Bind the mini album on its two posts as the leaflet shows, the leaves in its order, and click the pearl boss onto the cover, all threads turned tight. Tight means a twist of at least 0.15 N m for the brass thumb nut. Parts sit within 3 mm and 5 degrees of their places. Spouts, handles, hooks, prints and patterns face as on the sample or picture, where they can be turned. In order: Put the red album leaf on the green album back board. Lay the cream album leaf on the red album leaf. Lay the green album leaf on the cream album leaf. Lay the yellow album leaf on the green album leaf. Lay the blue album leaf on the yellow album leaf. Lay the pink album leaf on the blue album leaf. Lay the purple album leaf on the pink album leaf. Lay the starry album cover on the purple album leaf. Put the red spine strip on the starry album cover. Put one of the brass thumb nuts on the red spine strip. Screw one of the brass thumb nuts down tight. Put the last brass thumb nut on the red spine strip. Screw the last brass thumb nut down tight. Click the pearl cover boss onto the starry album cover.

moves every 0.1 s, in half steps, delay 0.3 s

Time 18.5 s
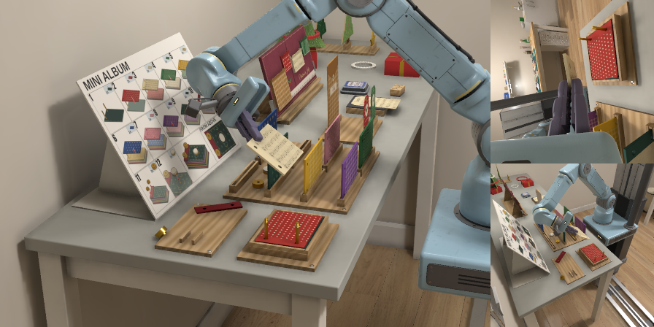C522 R502635597544540419450585515002e549572634

R510536431486500466500
R507540448487500468500
R503542465489500472500
R501534480491500479500
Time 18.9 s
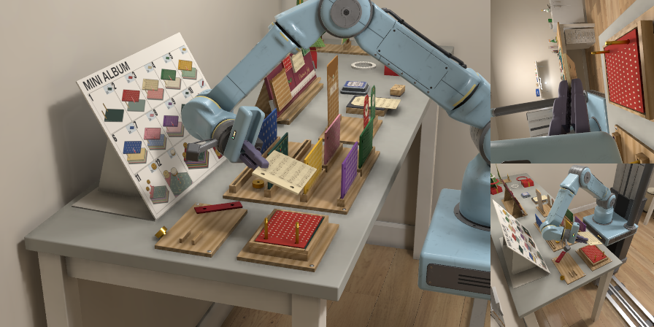C522 R505642581552518417473596505002e541581629

R499524491494500487500
R499512498
hold
R500500500500500500500
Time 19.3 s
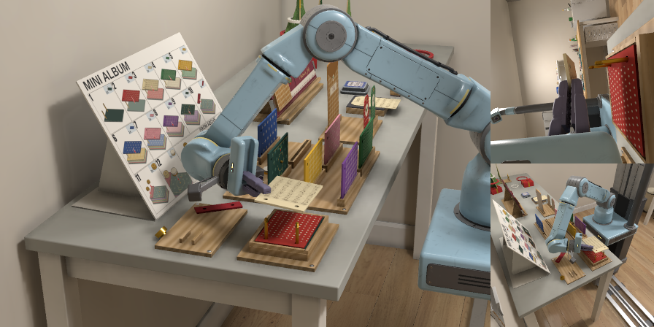C522 R505650576554503416490599498002e535591627

hold
R500502500
R500510500
R501520502
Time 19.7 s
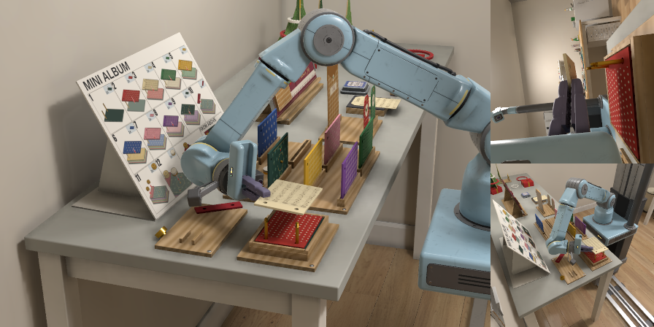C522 R505650576554503416490600498002e535591627

R501526502
R501526502
R501524502
R503518501
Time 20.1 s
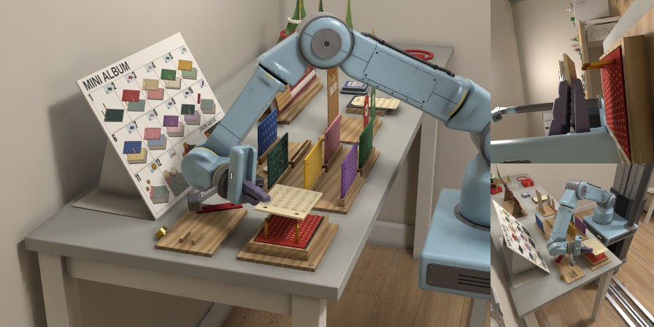C522 R505654576554503416490599497002e533594628

R501512502
hold
R500500500
hold
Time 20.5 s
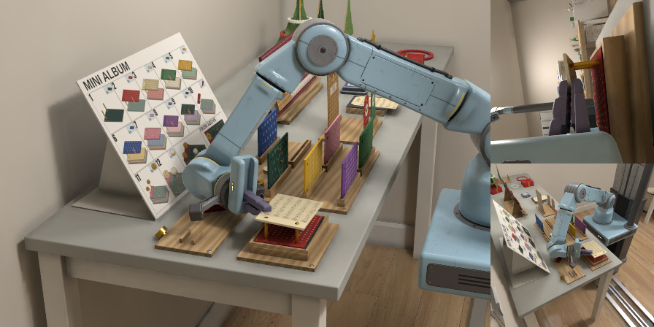C522 R506658576554503416490599498002e532596628

hold
R500510500503500501500
R500520500504500502500
R500520500507500503500
R500516500507500503500
R500508500504500502500
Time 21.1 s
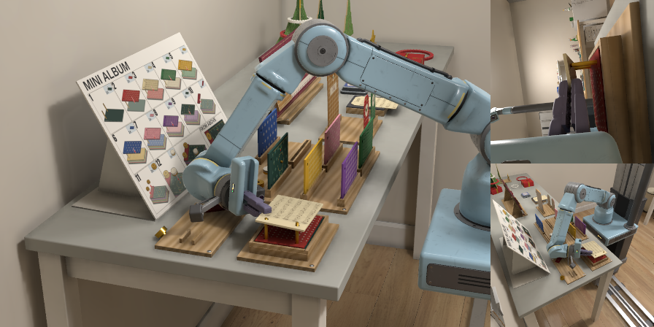C522 R506660576554505416490599499002e532597627

R500504500
hold
hold
R500500500500500500528
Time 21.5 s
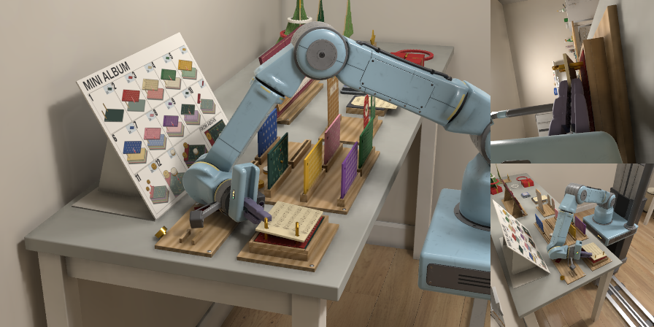C522 R506662576554508416488599502002e531597626

hold
hold
hold
hold
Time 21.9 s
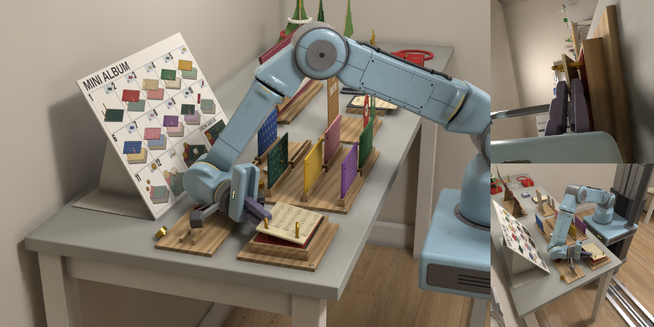C522 R506663576554508416488599502024e531597626

hold
R498500501501500502500
R490498511502500506500
R482494521504500509500
R482472524507500515500
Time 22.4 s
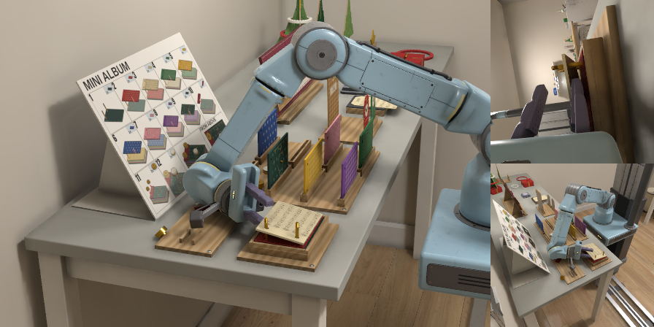C522 R506663576554509416488599503034e531597626

R487446520509500521500
R500426522509500525500
R516418525511500528500
R537424538513498532500
